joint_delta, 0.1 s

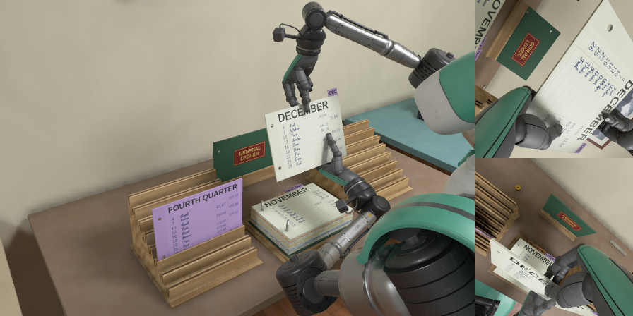R joints 115 36 -82 78 97 -108 55, 508 -158 359, -51 11 -85, 84 -18 -52, 3, tips 14 38 125, 26 56 126, 8 55 124, -10 43 56, -22 42 51. L joints 53 -6 -89 83 -69 -75 -98, 458 -210 274, 44 -28 86, -89 3 46, 0, tips 16 -42 123, 21 -56 125, 3 -53 125, -12 -52 121, -28 -52 110. Torso joints 257. Base. Camera -27 659 738, 60 -64 -48, -72 -69 2

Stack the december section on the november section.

R500499500499500499500504t500497499i500503499m500504500r500500500l500500500 L500501500501501501500501t503472485i499516493m501510495r500503498l500500500 B500500500
